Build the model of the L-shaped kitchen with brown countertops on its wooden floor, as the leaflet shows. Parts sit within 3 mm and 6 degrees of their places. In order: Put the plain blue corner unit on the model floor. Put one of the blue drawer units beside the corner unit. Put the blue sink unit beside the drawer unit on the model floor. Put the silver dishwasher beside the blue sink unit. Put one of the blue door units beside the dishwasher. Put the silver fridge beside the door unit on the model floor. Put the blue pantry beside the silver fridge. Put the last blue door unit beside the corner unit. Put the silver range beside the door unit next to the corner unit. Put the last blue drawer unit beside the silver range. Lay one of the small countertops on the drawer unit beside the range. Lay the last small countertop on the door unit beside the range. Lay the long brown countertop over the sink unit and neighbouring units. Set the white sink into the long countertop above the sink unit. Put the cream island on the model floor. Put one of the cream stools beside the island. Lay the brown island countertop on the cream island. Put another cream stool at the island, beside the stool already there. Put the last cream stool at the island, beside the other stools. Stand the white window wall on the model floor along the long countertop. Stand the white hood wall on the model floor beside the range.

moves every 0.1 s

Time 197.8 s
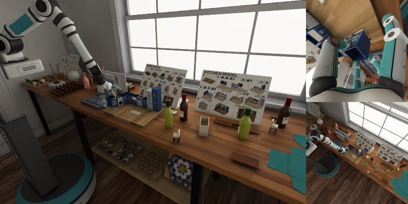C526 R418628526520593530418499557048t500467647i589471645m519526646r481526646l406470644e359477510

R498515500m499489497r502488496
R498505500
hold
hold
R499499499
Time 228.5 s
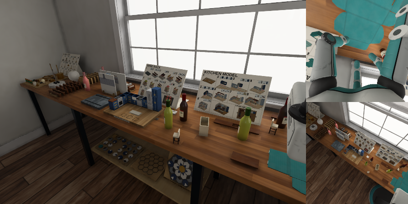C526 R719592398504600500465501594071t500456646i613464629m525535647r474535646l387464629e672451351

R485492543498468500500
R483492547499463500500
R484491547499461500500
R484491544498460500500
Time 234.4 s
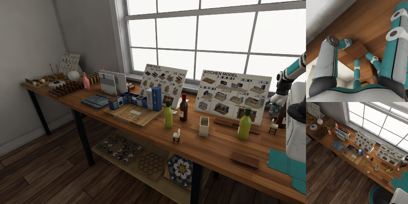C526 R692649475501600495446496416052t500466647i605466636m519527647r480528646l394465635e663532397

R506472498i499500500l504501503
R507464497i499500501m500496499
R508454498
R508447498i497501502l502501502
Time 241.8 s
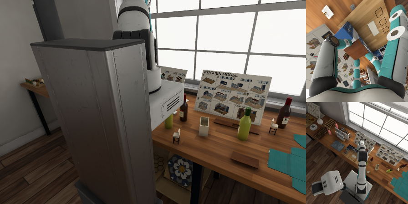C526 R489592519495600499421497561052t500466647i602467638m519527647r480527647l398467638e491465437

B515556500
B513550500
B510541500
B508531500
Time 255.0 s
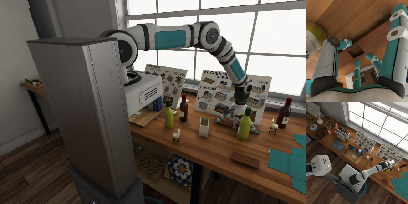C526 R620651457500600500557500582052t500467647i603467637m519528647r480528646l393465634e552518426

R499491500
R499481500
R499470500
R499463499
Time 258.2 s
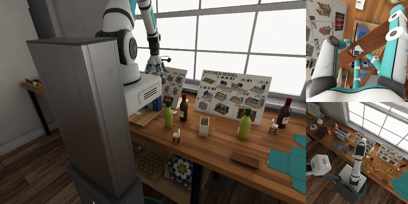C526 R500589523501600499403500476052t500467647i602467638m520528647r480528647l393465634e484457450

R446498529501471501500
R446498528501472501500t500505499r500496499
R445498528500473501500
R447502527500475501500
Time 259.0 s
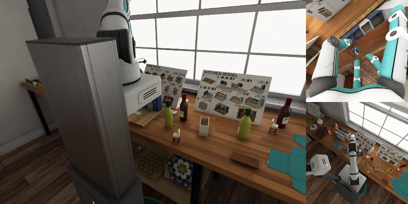C526 R461601545500600499441499419052t500466647i602467638m520527647r480528647l393465634e466475466

R500553499501500501500
R502546498
R502536498
R501527499
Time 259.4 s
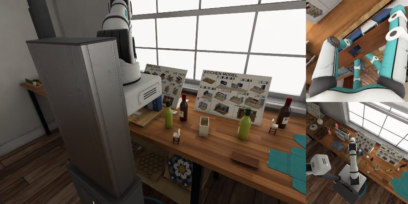C526 R461622546500600499442499419052t500466647i602467638m520527647r480528647l393465635e466488472

R500515499
R500505498
hold
hold
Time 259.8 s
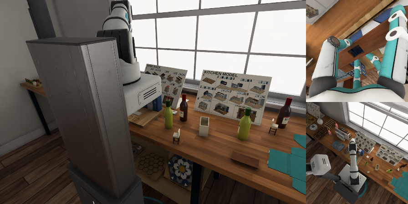C526 R461626545500600499441499419052t500466647i602467638m520527647r480528647l393465635e466491473

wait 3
R501499499
R502498498
hold
hold
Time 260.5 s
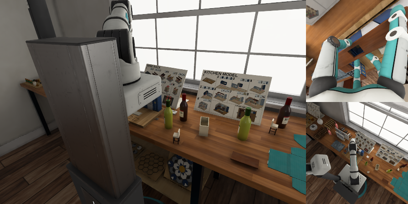C526 R461626545500600499441499419052t500466647i602467638m520527647r480528647l393465635e466491473

R500499499
hold
hold
R501500497
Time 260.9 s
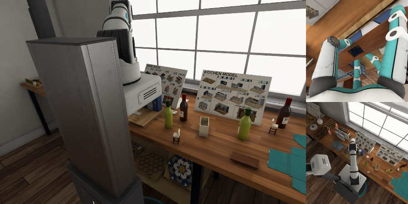C526 R461626545500600499441499419052t500466647i602467638m520527647r480528647l393465635e466491473

R502501495
R502502494
R502502495
R502503495
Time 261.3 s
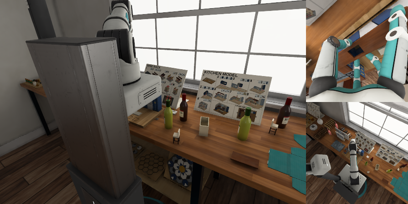C526 R462628544500600499441499419052t500466647i602467638m520527647r480528647l393465635e466491473

R502504496500501500500
R501504497
R500504498
R500504498
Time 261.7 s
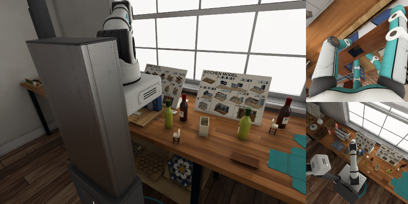C526 R462630543500600499441499420052t500466647i602467638m520527647r480528647l393465635e466492474

hold
R500500499
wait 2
Rt500504498m499496499r500497499
Rt500502500m500498500r500499500
Rt500499500m501500500r500501500
hold
Rt500499500m501501500r499501500
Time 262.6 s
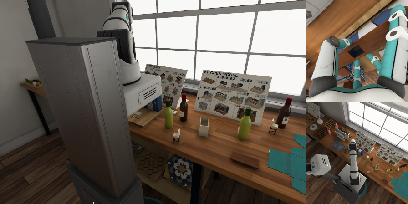C526 R462631543500600499441499419055t500465648i602467638m521529647r479529647l393465635e466493474

Rt500499500
Rt500498500m502502500r498502500
Rt500494500i502499498m503504500r496504500l499500499
Rt500496499i505499496m502503499r497503500l497499497
Ri510497492r499501500l495499496
Rl495499496
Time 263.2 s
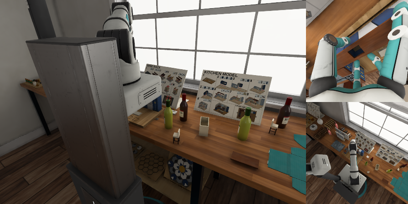C526 R462631543500600499441499419064t500460647i607465634m523532647r476532647l391464632e466493474

R500492498l497499497
R500485498
R500478499l499500499
R501475499t500501500m499499500r501499500
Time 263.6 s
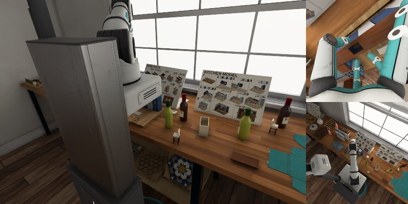C526 R462626543500600499441499420064t500460647i613463630m523532647r477532647l390464632e466489473

R501468499t500502500l497499497
R501460498t500504499i498501502m498498499r502497499l500500499
R501450498t500501500i500500499m499499500r501499500l498499497
R504445496i501500499l498499498
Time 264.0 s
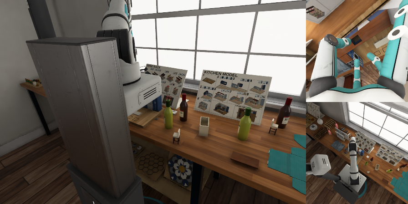C526 R462609543500600500441499420059t500463646i611464631m522531646r478530646l392465633e467478467

R519452488l498499498
R536465479500501500500
R549481472500502500500l496499496
R555494469500502500500l496499496
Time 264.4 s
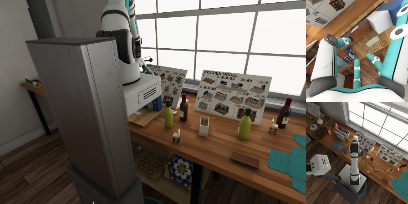C526 R475594535500600500440500420059t500462646i613463629m522531646r478531647l392465634e473464458

R557501468499502500500l495498495
R556502468499503500500
R556502467500503499500
R556501467500502499500l498499498
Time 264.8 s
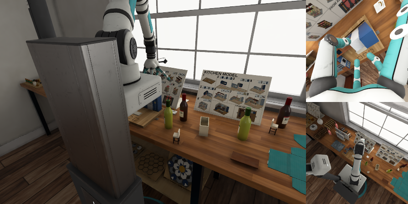C526 R500595522499600500436499423059t500462647i613463629m522531646r478530647l391464632e485459452

R556501467500502499500l498500498
R556503467500502499500
R550514470500502499500
R542527476l498499498
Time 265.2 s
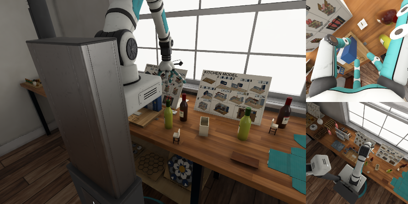C526 R523598508500600500434500425059t500462647i613463629m522531646r478530647l392465634e496458447

R526543484500501500500
R511555493
R502556498
R500550499
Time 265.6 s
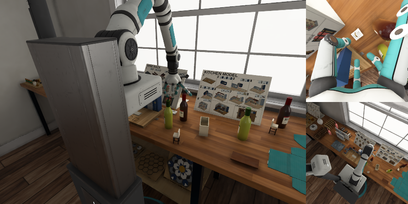C526 R530620505499600500434499425059t500462647i613463629m522531646r478530647l393465634e505471455

R500540499
R500530498
R500517498
R500507499
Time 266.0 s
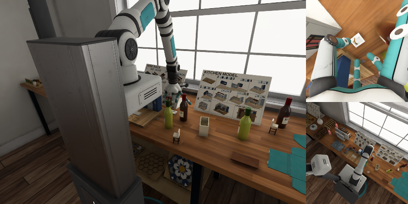C526 R530633504499600500434500425059t500462647i613463629m522531646r478530647l393465634e508481460

hold
hold
hold
R500492499
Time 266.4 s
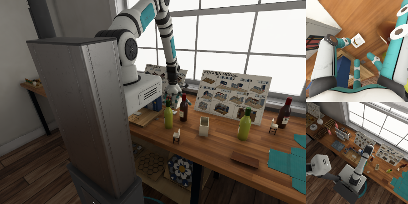C526 R530634504500600500434500425059t500462647i613463629m522531646r478530647l393465634e508482460

R500485499
R500481498
R500480499
R500475500
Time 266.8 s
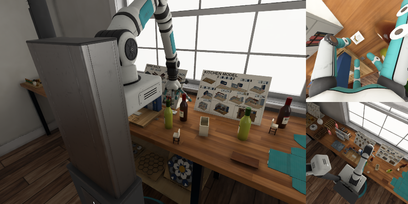C526 R530626505500600500434500425059t500462647i613463629m522531646r478530647l393465634e506476458

R499468502
R497461506500499500500
R495457509500498500500
R495460513500497500500
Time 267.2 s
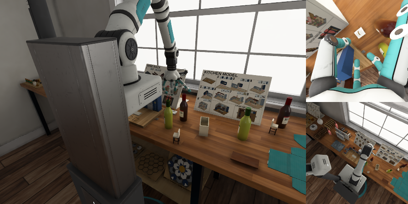C526 R528609508500600501435501424059t500462647i613463629m522531646r478530647l393465634e502466452

R495466514
R495474513499499500500
R495480510499499500500
R498489505
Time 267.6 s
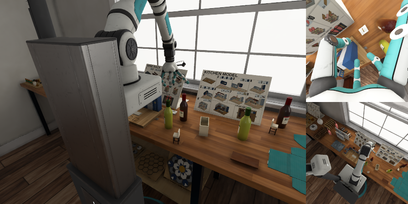C526 R526599514500600500437500423059t500462647i613463629m522531646r478530647l393465634e498462450

hold
hold
hold
B499499500
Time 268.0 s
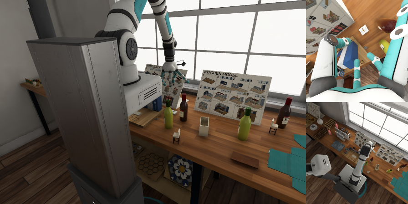C526 R526599514500600500437500423059t500462647i613463629m522531646r478530647l393465634e498462450

B496492501
B489480501
B482469502
B479463502
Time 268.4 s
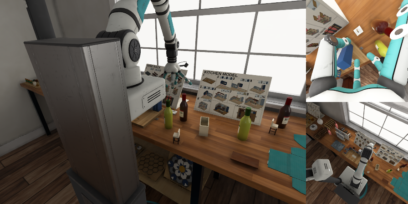C526 R530599504500600500437500422059t500462647i613463629m522531646r478530647l393465634e501461442

R500498497 B480464502
B484472502
B491485501
R498501503500500500500
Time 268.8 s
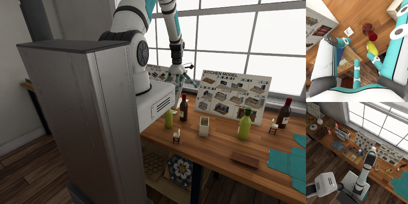C526 R535599493500600500437500422059t500462647i613463629m522531646r478530647l393465634e506462430

hold
hold
R500498497
hold
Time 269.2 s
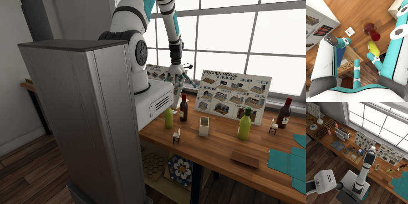C526 R534599494500600500437500422059t500462647i613463629m522531646r478530647l393465634e506462430

hold
hold
hold
R498507504
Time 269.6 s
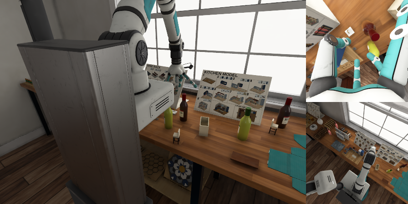C526 R534599494500600500437500422059t500462647i613463629m522531646r478530647l393465634e506462430

R496516509
R494525514
R493531516
R494539514
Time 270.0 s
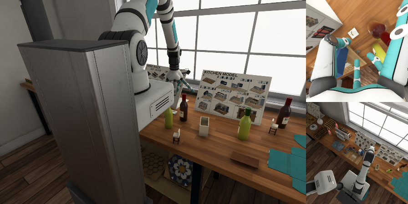C526 R532611501500600499437500422059t500462647i613463629m522531646r478530647l393465634e507470437

R495543511
R497542506
R499537503
R500530500
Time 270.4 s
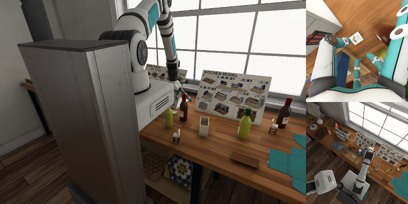C526 R530629504500600499437499422059t500462647i613463629m522531646r478530647l393465634e508484445

R500522499
R500512498
R500504499
hold
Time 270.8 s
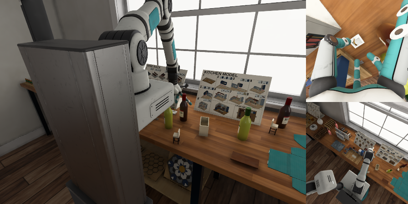C526 R530634504500600500437500422059t500462647i613463629m522531646r478530647l393465634e509489447

hold
hold
R500511498
R500522498
R500528498
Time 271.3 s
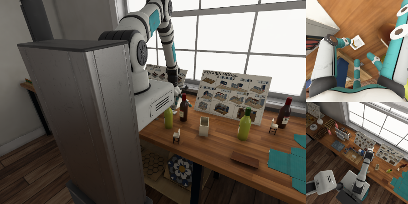C526 R530639504500600500437500422059t500462647i613463629m522531646r478530647l393465634e510493448

R500527499t500502500m499499500r501498500l494498495
R500523498t500505500m497496500r503495500
R500515498t500508500m495493500r505493500
R500507499t500510500m494492500r506492500
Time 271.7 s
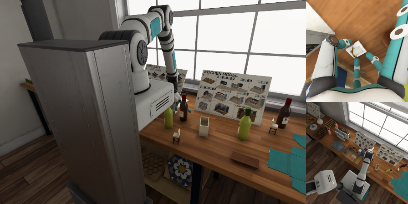C526 R530649504500600500437500422050t500467647i613463629m520527647r481526647l389464631e510501451

Rt500505500m494492500r503496500
Rt500500499m499498500r501499500
Rt500503498i498500502m499498498r502497498l499500499
Rt500505498i495501504m500499498l502501501
